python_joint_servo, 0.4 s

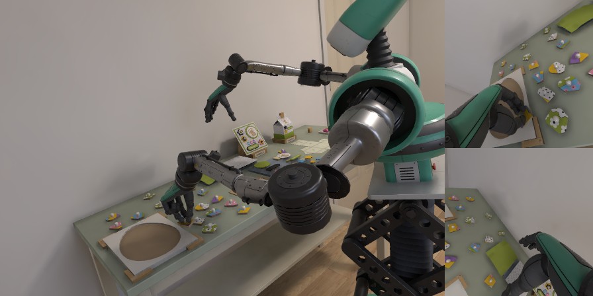R joints 105 25 -79 83 -115 86 -124, 604 -47 1122, 0 0 -100, 100 0 0, 96, tips 15 -12 123, 21 106 124, 4 106 125, -13 107 122, -28 104 102. L joints 46 70 -41 104 64 -59 21, 539 339 918, -2 -1 -100, -99 15 1, 5, tips 15 -37 124, 24 -56 125, 6 -58 125, -10 -41 61, -21 -40 56. Torso joints 256. Base. Camera -29 958 1354, 52 -81 -28, -85 -49 -17
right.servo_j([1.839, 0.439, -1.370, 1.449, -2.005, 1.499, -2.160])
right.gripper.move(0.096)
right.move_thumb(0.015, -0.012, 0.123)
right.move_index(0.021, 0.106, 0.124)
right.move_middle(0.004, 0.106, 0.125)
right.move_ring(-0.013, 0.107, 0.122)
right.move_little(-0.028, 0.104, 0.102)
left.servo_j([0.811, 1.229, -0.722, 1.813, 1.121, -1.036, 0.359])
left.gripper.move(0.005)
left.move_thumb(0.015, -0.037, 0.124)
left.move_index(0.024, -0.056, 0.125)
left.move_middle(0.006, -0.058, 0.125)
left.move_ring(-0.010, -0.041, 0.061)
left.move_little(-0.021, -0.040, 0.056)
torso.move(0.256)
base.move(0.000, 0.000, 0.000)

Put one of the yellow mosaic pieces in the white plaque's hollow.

left.servo_j([0.928, 1.084, -0.707, 1.410, 1.004, -1.078, 0.365])
left.gripper.move(0.000)
left.move_thumb(0.015, -0.041, 0.123)
left.move_index(0.024, -0.054, 0.124)
left.move_middle(0.006, -0.055, 0.124)
